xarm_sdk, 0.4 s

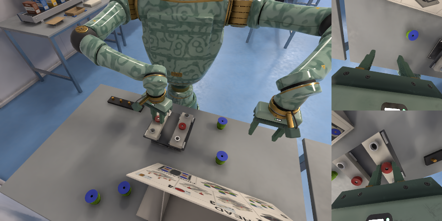R 448 -17 108, 1 0 -100, -38 -92 0, 29. L 480 360 167, 1 1 -100, -13 -99 -1, 62. Base. Camera 855 129 655, -63 -17 -76, -24 97 -3
right.set_servo_cartesian([448.2, -17.0, 107.8, -180.0, -0.5, -22.4])
right.set_gripper_position(222)
left.set_servo_cartesian([479.6, 359.9, 167.3, -179.6, -0.2, -7.6])
left.set_gripper_position(482)
base.move(0.0, 0.0, 0.0)

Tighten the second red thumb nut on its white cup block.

right.set_servo_cartesian([447.2, -17.0, 107.2, -179.6, -0.4, -14.7])
right.set_gripper_position(327)
left.set_servo_cartesian([479.4, 359.7, 167.5, -179.6, -0.3, -7.6])
base.move(0.0, 0.1, 0.0)
